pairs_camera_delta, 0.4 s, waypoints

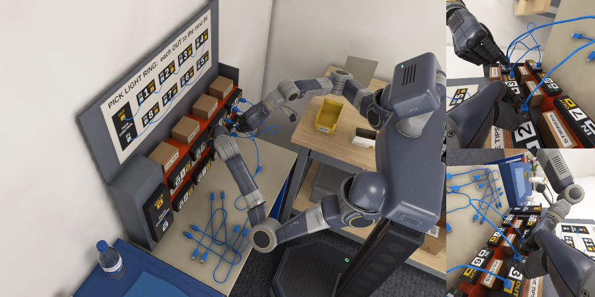R 70 -86 1377, -64 21 74, -46 67 -59, 3, tips 16 35 124, 16 60 126, 6 45 62, -10 43 56, -22 42 51. L -46 -22 1357, -62 18 77, -50 66 -56, 2, tips 17 -35 124, 16 -59 126, 6 -45 62, -10 -43 56, -22 -42 51. Base. Camera 1280, 1 -65 -76

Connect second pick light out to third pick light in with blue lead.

R: position x=+0 y=+0 z=+0 grip=-2 thumb thumb_x=+2 thumb_y=+17 thumb_z=-6 index index_x=+2 index_y=-16 index_z=-6 middle middle_x=+0 middle_y=+0 middle_z=+1 ring ring_x=+0 ring_y=+0 ring_z=+0 little little_x=+0 little_y=+0 little_z=+0 | L: position x=+3 y=+0 z=+0 rotation rx=-0.1 ry=+0.2 rz=+0.0 grip=+2 thumb thumb_x=+0 thumb_y=+2 thumb_z=+0 index index_x=+0 index_y=-2 index_z=+0 middle middle_x=+0 middle_y=+0 middle_z=+0 ring ring_x=+0 ring_y=+0 ring_z=+0 little little_x=+1 little_y=+1 little_z=+0 | base forward=+0 left=+0 turn_left=+0.0
